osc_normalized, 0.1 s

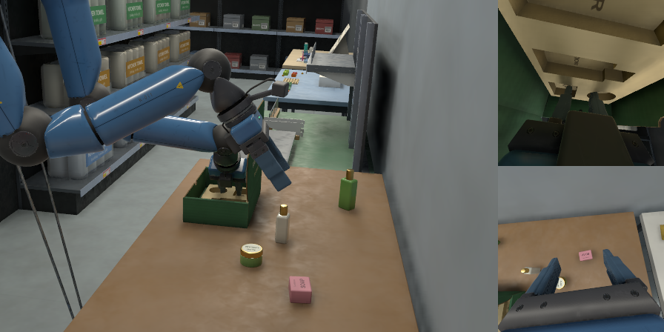R 605 14 244, 59 9 -80, 16 -99 1, 80. L 414 472 30, -4 62 -79, -100 -5 1, 34. Base. Camera 727 -951 573, -18 93 -31, 98 20 4

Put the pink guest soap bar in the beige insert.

[-0.022, -0.013, -0.030, 0.008, -0.026, 0.007, -0.70, 0.000, -0.020, 0.027, 0.000, 0.000, 0.000, 0.27, 0.000, 0.000, 0.000]
